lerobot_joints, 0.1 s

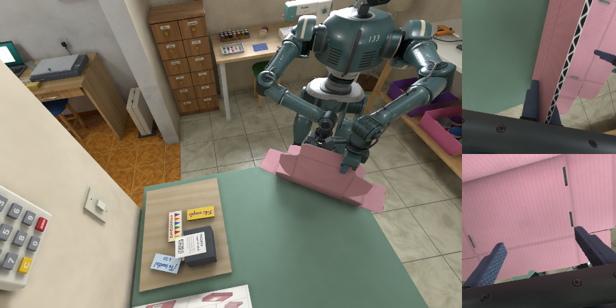R joints 76 20 -99 94 -110 77 -94, 447 -42 890, 10 -1 -100, -16 -99 0, 100. L joints 99 4 -113 50 110 -78 -57, 595 48 1024, 3 0 -100, -99 16 -3, 3. Torso joints 466. Base. Camera 1156 -134 1727, -57 -27 -78, -34 94 -8
{"right_j1.pos": 76.2, "right_j2.pos": 20.3, "right_j3.pos": -98.9, "right_j4.pos": 93.8, "right_j5.pos": -109.8, "right_j6.pos": 76.8, "right_j7.pos": -93.6, "right_grip.pos": 91, "left_j1.pos": 98.7, "left_j2.pos": 4.3, "left_j3.pos": -112.6, "left_j4.pos": 50.2, "left_j5.pos": 110.2, "left_j6.pos": -78.0, "left_j7.pos": -56.7, "left_grip.pos": 2, "t1.pos": 465.9, "forward.pos": 0.0, "left.pos": 0.0, "turn_left.pos": 0.0}

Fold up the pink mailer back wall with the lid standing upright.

{"right_j1.pos": 76.2, "right_j2.pos": 20.3, "right_j3.pos": -98.9, "right_j4.pos": 93.7, "right_j5.pos": -109.8, "right_j6.pos": 76.8, "right_j7.pos": -93.8, "right_grip.pos": 91, "left_j1.pos": 99.2, "left_j2.pos": 6.1, "left_j3.pos": -112.7, "left_j4.pos": 55.7, "left_j5.pos": 109.7, "left_j6.pos": -77.7, "left_j7.pos": -54.1, "left_grip.pos": 0, "t1.pos": 465.5, "forward.pos": -0.1, "left.pos": 0.0, "turn_left.pos": 0.0}
